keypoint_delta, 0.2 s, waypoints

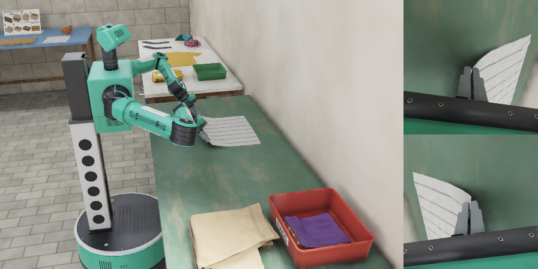R 2 917 1781, 59 80 10, -74 59 -32, 2. L -48 925 2133, 61 79 -3, 79 -61 -9, 2. Base. Camera 968, -1 45 89, 100 3 0

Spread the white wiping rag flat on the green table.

R485513498498500499506496501 L487511497498501502506495502 B500500500
